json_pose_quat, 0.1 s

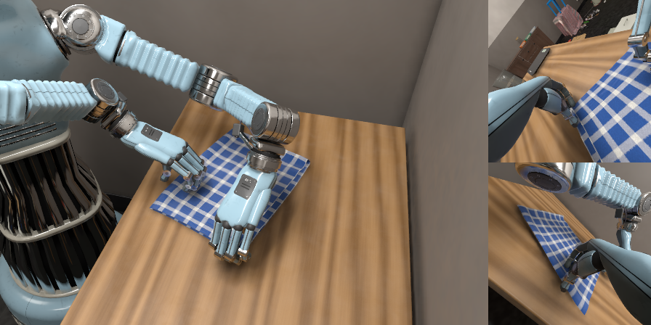R 399 259 25, 1 -8 -100, 65 75 -5, 40, tips 16 61 127, 25 117 127, 6 117 127, -12 118 122, -28 121 106. L 618 291 26, 1 27 -96, -36 90 25, 30, tips 16 -66 127, 25 -112 128, 6 -112 127, -11 -113 122, -27 -116 106. Camera 1103 -14 752, -62 40 -67, 53 85 2
{"right": {"position": [0.399, 0.259, 0.025], "rotation": [0.020, 0.348, 0.936, -0.035], "gripper": 0.040, "thumb": [0.016, 0.061, 0.127], "index": [0.025, 0.117, 0.127], "middle": [0.006, 0.117, 0.127], "ring": [-0.012, 0.118, 0.122], "little": [-0.028, 0.121, 0.106]}, "left": {"position": [0.618, 0.291, 0.026], "rotation": [0.032, -0.182, 0.974, 0.132], "gripper": 0.030, "thumb": [0.016, -0.066, 0.127], "index": [0.025, -0.112, 0.128], "middle": [0.006, -0.112, 0.127], "ring": [-0.011, -0.113, 0.122], "little": [-0.027, -0.116, 0.106]}}

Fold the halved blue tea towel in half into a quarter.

{"right": {"position": [0.398, 0.260, 0.018], "rotation": [0.020, 0.349, 0.936, -0.033], "thumb": [0.017, 0.061, 0.128]}, "left": {"position": [0.619, 0.291, 0.020], "rotation": [0.030, -0.183, 0.974, 0.131], "thumb": [0.016, -0.066, 0.126]}}
